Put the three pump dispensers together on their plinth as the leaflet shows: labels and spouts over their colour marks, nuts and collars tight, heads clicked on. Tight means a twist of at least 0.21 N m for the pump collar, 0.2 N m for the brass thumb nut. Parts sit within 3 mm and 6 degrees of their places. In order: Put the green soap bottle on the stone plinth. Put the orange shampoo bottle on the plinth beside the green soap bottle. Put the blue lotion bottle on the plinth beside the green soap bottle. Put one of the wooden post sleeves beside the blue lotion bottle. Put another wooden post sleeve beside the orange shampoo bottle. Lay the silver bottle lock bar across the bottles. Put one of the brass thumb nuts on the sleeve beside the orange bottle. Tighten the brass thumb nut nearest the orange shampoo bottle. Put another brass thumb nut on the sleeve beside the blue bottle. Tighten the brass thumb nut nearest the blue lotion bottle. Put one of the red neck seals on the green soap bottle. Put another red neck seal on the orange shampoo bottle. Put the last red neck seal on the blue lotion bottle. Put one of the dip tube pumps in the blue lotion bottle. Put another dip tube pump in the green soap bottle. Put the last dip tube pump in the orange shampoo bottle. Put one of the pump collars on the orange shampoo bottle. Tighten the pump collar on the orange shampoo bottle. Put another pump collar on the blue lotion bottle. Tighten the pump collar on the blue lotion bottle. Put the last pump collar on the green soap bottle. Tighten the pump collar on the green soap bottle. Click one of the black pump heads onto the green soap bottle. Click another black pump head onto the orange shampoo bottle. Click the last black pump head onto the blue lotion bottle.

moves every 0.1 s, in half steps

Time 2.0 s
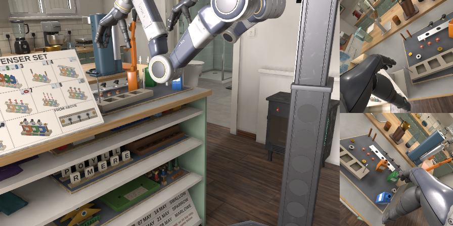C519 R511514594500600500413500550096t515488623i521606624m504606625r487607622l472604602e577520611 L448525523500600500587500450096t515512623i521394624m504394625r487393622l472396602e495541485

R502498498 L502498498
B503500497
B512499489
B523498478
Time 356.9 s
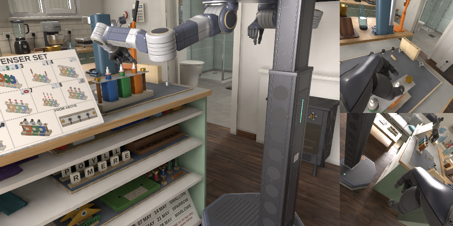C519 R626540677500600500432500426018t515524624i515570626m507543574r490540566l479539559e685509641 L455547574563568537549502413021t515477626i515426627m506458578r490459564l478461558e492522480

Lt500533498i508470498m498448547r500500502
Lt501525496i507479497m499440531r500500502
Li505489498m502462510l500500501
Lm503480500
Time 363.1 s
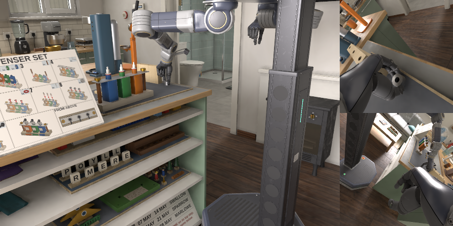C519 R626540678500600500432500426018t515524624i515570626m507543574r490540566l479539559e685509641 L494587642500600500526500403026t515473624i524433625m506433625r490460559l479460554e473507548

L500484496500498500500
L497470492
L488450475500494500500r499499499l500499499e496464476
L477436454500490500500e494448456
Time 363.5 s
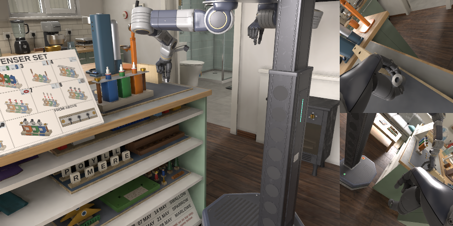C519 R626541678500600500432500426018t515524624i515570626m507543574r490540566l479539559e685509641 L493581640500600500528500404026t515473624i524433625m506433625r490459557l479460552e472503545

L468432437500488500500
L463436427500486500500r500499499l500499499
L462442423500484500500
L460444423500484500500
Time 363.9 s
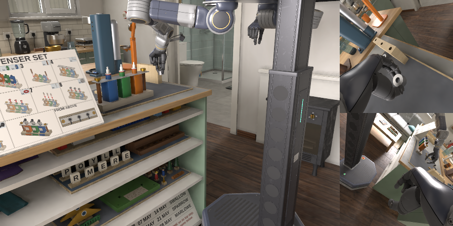C519 R626540677500600500432500426018t515524624i515570626m507543574r490540566l479539559e685509641 L486568628500600500537500407026t515473624i524433625m506433625r490458557l478459552e472493529

L460446421500484500500e509492409
L458448420500482498500e513516404
L458450420500482498500e519508410
L458452418500484500500e526504415
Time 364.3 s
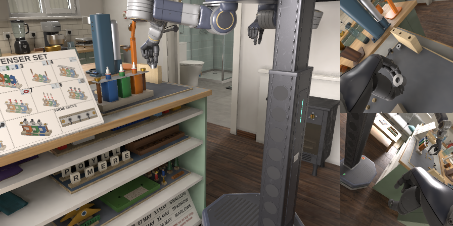C519 R626540677500600500432500426018t515524624i515570626m507543574r490540566l479539559e685509641 L476555609500600501550501413026t515473624i524433625m506433625r490458556l478458551e475492508

L458454418500482500500e528514419
L458456418500482498500e535504424
L456458416500482498500e541492430
L456460416500482500500e546488433
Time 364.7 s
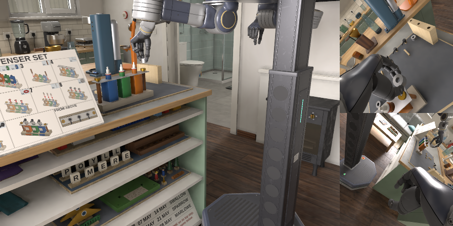C519 R626540677500600500432500426018t515524624i515570626m507543574r490540566l479539559e685509641 L466546591501600501561501421026t515473624i524433625m506433625r490458556l478458551e483493490

L458466418500482500500e546490439
L460476421500484500500e545494447
L470498443500488500500
L483520467498492500500
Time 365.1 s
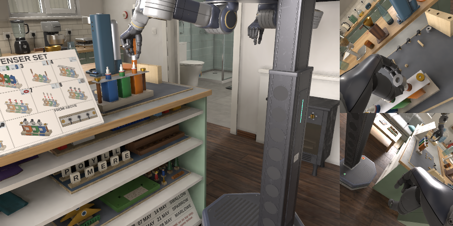C519 R626540677500600500432500426018t515524624i515570626m507543574r490540566l479539559e685509641 L458541575500600502570501429026t515473624i524433625m506433625r490458556l478458551e492492478

L493532487
L500532496
L502518498500500500500
L502504498
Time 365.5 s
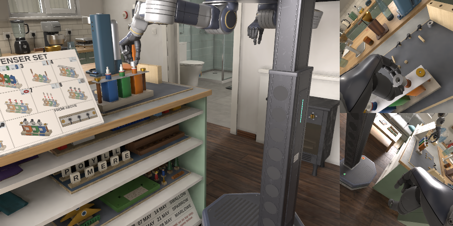C519 R626540678500600500432500426018t515524624i515570626m507543574r490540566l479539559e685509642 L457547574500600501571500430026t515473624i524433625m506433625r490458556l478458551e492495477

hold
hold
L502500498500500502500
L504502498500500504500
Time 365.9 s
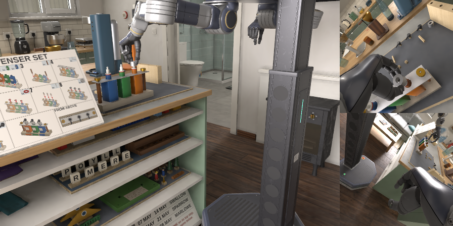C519 R626540677500600500432500426018t515524624i515570626m507543574r490540566l479539559e685509641 L457547574500600501571501430026t515473624i524433625m506433625r490458556l478458551e492495477

L504508498
L502512498500496502500
L502510498500486500500
L502504498500474500500
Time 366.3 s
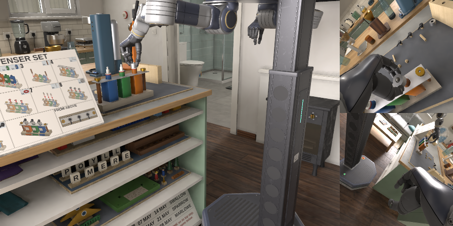C519 R626540677500600500432500426018t515524624i515570626m507543574r490540566l479539559e685509641 L457549574499600501574502433026t515473624i524433625m506433625r490458556l478458551e492496478

L502502498500468500500e486480521
L500502498500466500500
L500502500500466500500
L502502500500464500500
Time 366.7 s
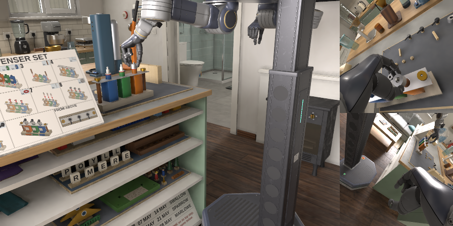C519 R626540677500600500432500426018t515524624i515570626m507543574r490540566l479539559e685509641 L457550574499600501589501454026t515473624i524433625m506433625r490458556l478458551e489493482

L502502498500464500500
L502502498500466500500e479486534
L502502498500466500500
L500502498498464502500
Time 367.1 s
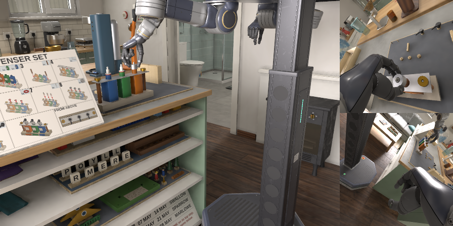C519 R626540677500600500432500426018t515524624i515570626m507543574r490540566l479539559e685509641 L457551574499600500598501479026t515473624i524433625m506433625r490458556l478458551e484491489

L500502498498464500500
L502502500500466500500e477506536
L502502498500466500500
L502502498500466500500
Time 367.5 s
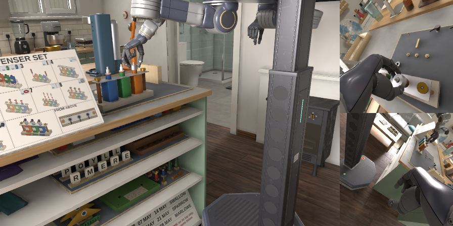C519 R626540678500600500432500426018t515524624i515570626m507543574r490540566l479539559e685509641 L457551574498600500600502502026t515473624i524433625m506433625r490458556l478458551e479491497

L502504498500472500500m500505498r500499499
L502502498500478500500
hold
hold
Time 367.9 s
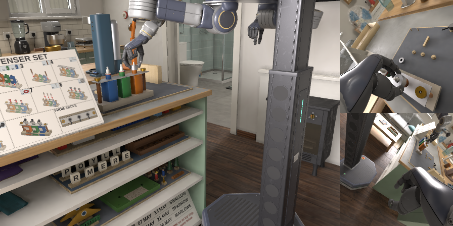C519 R626540678500600500432500426018t515524624i515570626m507543574r490540566l479539559e685509641 L457552574498600500598502521026t514473624i524433625m506433625r490457556l478458551e477492502

hold
hold
L500502498500542500500t503486496
L498502498500584500500e542508414
L499502494500598500500
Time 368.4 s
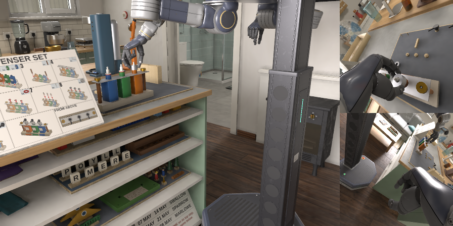C519 R626540678500600500432500426018t515524624i515570626m507543574r490540566l479539559e685509641 L457552574499600499600501491025t516473624i524433625m506433625r490457556l478458551e481493493

L499502494500596500500t500485496e558516412
L500502498502590500500e554504433
L500502498502582500500
L500500498502576500500
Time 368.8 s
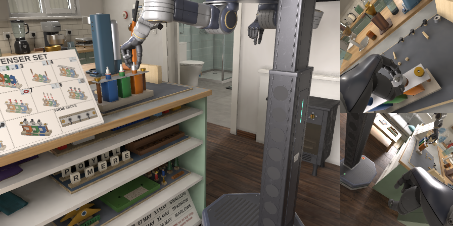C519 R626540677500600500432500426018t515524624i515570626m507543574r490540566l479539559e685509642 L457552574499600500573501432025t517473624i524432625m506433624r490457556l478458551e492495478

L498500498502576500500
L500502498502576500500e501550494
L500502498502580500500e489548507
L500502498500586500500
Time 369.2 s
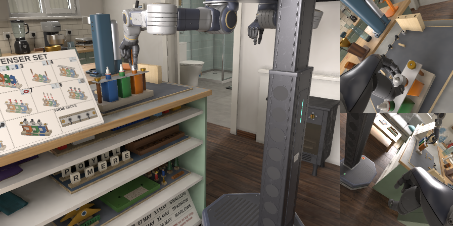C519 R626540677500600500432500426018t515524624i515570626m507543574r490540566l479539559e685509642 L457552574499600501524501403025t516473624i524432625m506433625r490457556l478458551e492504476

L500500500500592498500e462544544
L500500500500598498500
L500502498500600500500e450516569
L502502498500602500500t498486496i499508498m500505499
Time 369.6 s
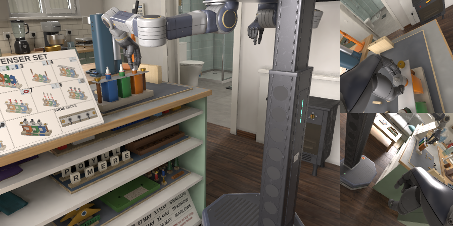C519 R626540677500600500432500426018t515524624i515570626m507543574r490540566l479539559e685509642 L457552574500600502455502411025t516473624i524432625m506433625r490457556l478458551e483512488

L502500498500602500500e449494593
L502500500498602500500
L502502500498602500500e463466596
Re498504504 L502502500498602500500e471434593
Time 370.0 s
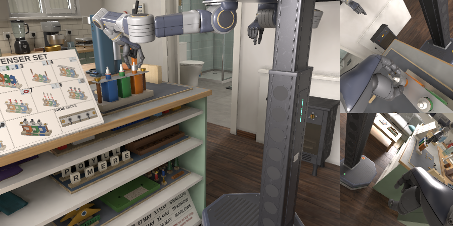C519 R626540677500600500432500426018t515524624i515570626m507543574r490540566l479539559e685509641 L457552574502600502406502467025t514473624i524432625m506433625r490457556l478458551e474508508

L502500500498602500500e483414594
L502500498498602500500e495412591
L502500498498584500500e505424574
L502500498500546500500t501486496m500506498
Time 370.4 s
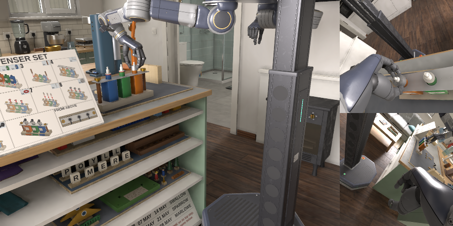C519 R626540678500600500432500426018t515524624i515570626m507543574r490540566l479539559e685509641 L457552574502600499407502537025t514473624i524433625m506433625r490457556l478458551e472491526

hold
L500500496t502486496
hold
hold
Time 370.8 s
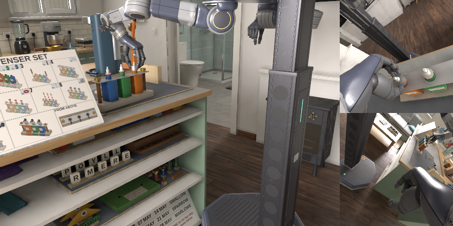C519 R626540677500600500432500426018t515524624i515570626m507543574r490540566l479539559e685509641 L457552574502600500410502543025t515473624i524432625m506433625r490457556l478458551e472490527

Lt501489498i499506499m500505499
Lt500496499i500502499m500502499
Lt500501500i500499500m500499500
L502500496500494500500t500502500i500498500m500498500
